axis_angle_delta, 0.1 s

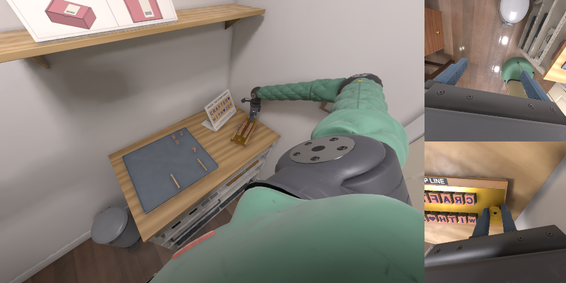R 604 -816 48, 0 0 -100, 63 -78 0, 24. L 522 506 284, 0 0 -100, 0 -100 0, 110. Base. Head -38 49. Camera 118 -48 783, 51 -41 -76, -62 -78 0

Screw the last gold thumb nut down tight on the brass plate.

right position: -0.1 0.1 -0.3; gripper: 1.4
left position: 0.0 -0.1 0.0; rotation: 0.87 0.47 0.13 0.1
base: 0.0 0.0 0.0
head: 0.1 0.0
